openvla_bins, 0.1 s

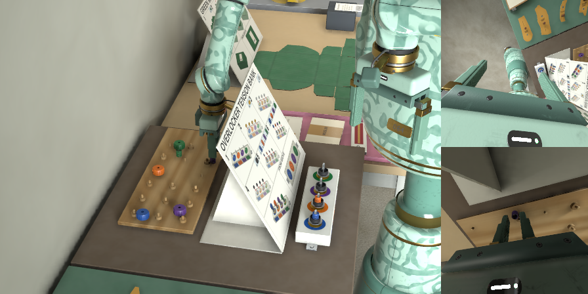R -17 8 1933, 1 84 54, -23 52 -82, 23. L 267 -25 1193, 1 85 53, -66 -39 64, 110. Base. Camera 1080, -1 -85 -53

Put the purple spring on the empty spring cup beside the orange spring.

128 128 128 128 128 128 53 128 128 128 128 128 128 255 128 128 128
